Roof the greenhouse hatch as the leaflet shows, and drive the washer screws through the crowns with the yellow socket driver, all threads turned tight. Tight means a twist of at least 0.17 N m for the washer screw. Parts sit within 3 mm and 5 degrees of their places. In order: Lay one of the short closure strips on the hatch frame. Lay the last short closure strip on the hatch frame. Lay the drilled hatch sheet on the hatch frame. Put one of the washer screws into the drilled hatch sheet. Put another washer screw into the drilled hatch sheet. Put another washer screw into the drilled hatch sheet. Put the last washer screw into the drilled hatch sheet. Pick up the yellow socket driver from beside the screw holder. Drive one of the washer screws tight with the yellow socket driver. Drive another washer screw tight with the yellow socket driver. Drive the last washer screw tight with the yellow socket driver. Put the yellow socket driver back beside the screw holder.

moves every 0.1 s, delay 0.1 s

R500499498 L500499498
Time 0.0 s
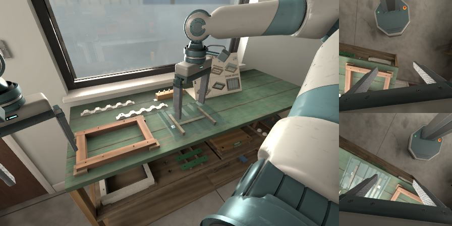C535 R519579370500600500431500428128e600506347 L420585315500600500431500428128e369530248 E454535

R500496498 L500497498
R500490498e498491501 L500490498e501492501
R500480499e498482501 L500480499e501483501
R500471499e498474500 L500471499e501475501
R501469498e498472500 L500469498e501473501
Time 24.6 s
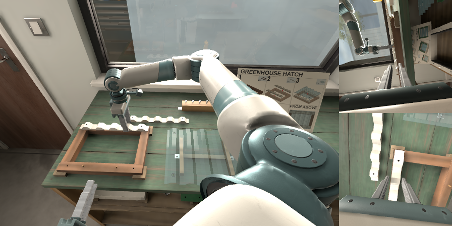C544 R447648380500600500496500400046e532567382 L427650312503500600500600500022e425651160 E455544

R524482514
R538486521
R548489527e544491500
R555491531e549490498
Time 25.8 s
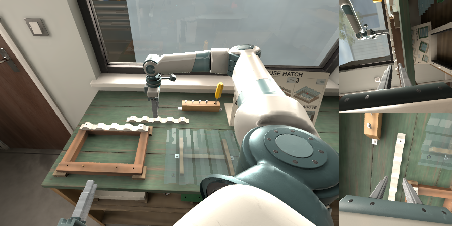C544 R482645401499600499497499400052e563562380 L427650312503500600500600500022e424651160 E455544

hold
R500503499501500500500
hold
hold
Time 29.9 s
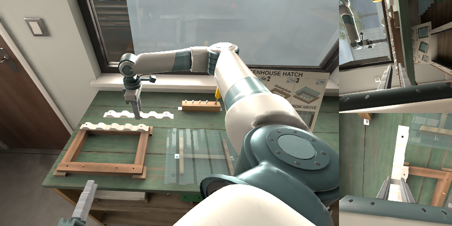C544 R460637386500600500497500400032e546562383 L427651312503500600500600500022e425651160 E455544

R465494444
R466494444
R466495444
R466496444e454501495
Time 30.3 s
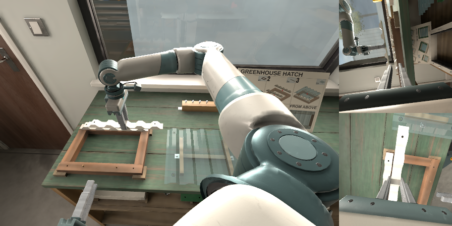C544 R447635368500600501497501400032e533561383 L427650312503500600500600500022e425651160 E455544

R465495445
R465494448
R466494452
R471495461
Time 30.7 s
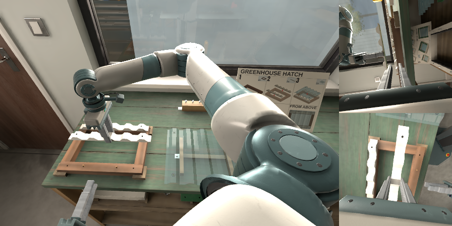C544 R436633350500600500497500400032e517561381 L427650312503500600500600500022e425651160 E455544

R478496472
R487497484
hold
hold
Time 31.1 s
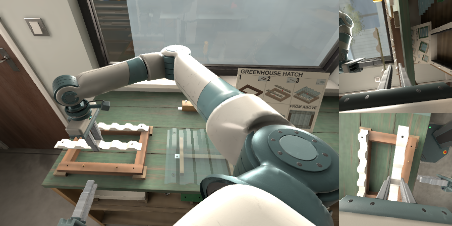C544 R429632341500600500497500400032e506561378 L427650312503500600500600500022e425651160 E455544

R501499499
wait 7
R501500500
hold
hold
hold
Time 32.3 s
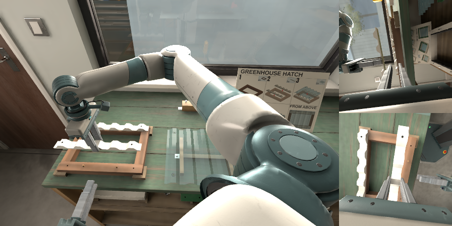C544 R428632341500600500497500400032e505562377 L427650312503500600500600500022e425651160 E455544

R501506490
R501513479
R500521469
R500525467e484516492
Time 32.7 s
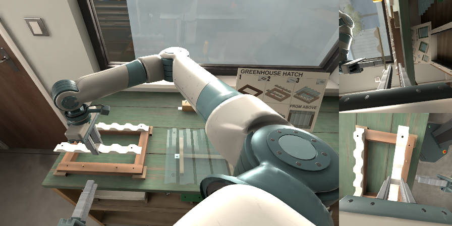C544 R428635337500600500497500400032e504563377 L427650312503500600500600500022e425651160 E455544

R500529474e487515493
R501529483e491515494
R501526492e497516496
R501521497
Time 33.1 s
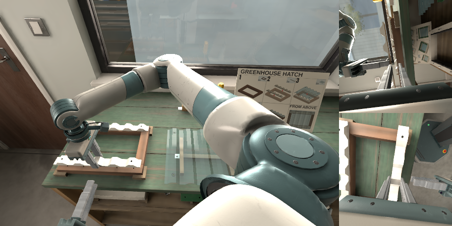C544 R428644330500600500497500400032e500568375 L427650312503500600500600500022e425651160 E455544

R501516499500501500500
R501513499
R501509500
hold
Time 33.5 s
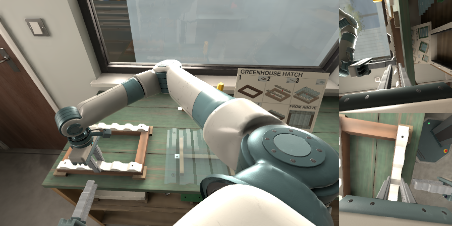C544 R428651329500600500496500400032e499573374 L427650312503500600500600500022e425651160 E455544

hold
hold
hold
hold
hold
R501499500
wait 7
R501499499500500500515
hold
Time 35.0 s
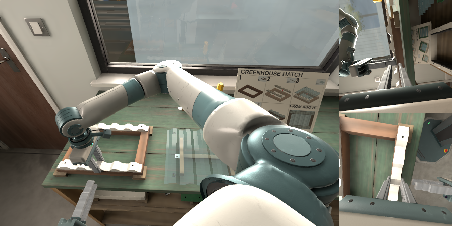C544 R428651329500600500496500400032e500573374 L427650312503500600500600500022e425651160 E455544

hold
hold
R500497500
R500490500
R501480501
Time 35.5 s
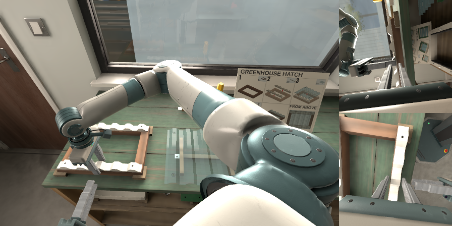C544 R428651329500600500496500400047e500573374 L427650312503500600500600500022e425651160 E455544

R503470503
R505463508
R511458519
R516455530500500500478
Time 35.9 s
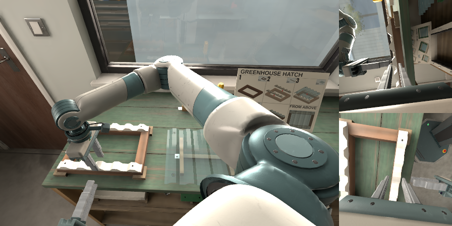C544 R429643330500600500496500400047e501568375 L427650312503500600500600500022e425651160 E455544

R521455539
R523455542
R523456541e536471511
R521458537
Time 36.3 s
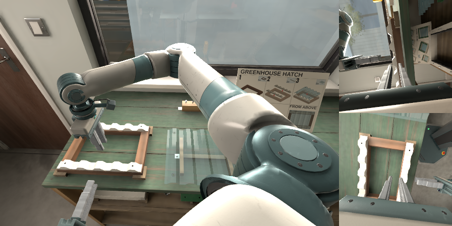C544 R435628342499600500496500400025e511559379 L427650312503500600500600500022e425651160 E455544

R516465530
R512473521
R507484512
hold
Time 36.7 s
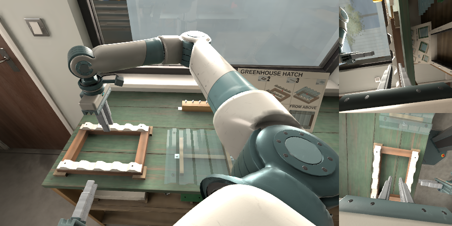C544 R440615353499600500496500400025e521551382 L427650312503500600500600500022e425651160 E455544

hold
hold
hold
B498498500
B493494500
